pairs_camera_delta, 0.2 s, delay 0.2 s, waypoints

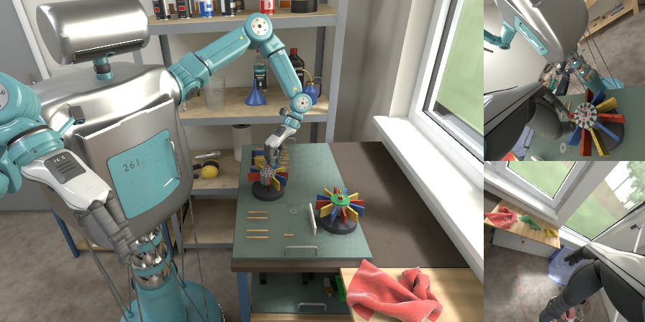R -205 109 464, 6 85 52, 81 27 -52, 96, tips 15 -12 123, 21 106 124, 4 106 125. L 117 4 1115, 4 86 50, 78 -34 53, 5, tips 15 -33 124, 16 -61 125, 7 -43 74. Base. Camera 1541, -6 -85 -52

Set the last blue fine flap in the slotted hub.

R: position x=-1 y=-1 z=+0 rotation rx=-0.1 ry=+0.0 rz=+0.0 | L: position x=-11 y=-63 z=+67 rotation rx=+0.2 ry=-14.0 rz=-9.2 grip=-1 thumb thumb_x=+0 thumb_y=+0 thumb_z=+0 index index_x=+0 index_y=+0 index_z=+0 middle middle_x=+0 middle_y=+0 middle_z=+0 | base forward=+0 left=+0 turn_left=+0.0
